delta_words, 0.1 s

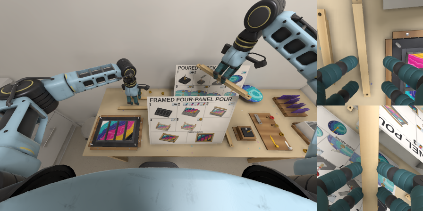R 278 327 356, 0 100 0, -79 0 -62, 14, tips 19 -16 130, 19 15 130, -19 15 131, -19 -15 130. L -138 517 369, 0 100 -2, -8 -2 -100, 30, tips 18 23 131, 19 -23 131, -19 -23 131, -19 23 131. Base. Head 0 57. Camera 647, 0 84 54, 100 0 0

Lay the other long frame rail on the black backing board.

R right 0 close 14t500512495i500479489m500478490r500522490 L left 15 down 49 away 13 ccw 3 open 1t500500500i500500500m500500500 B500500500 E501500
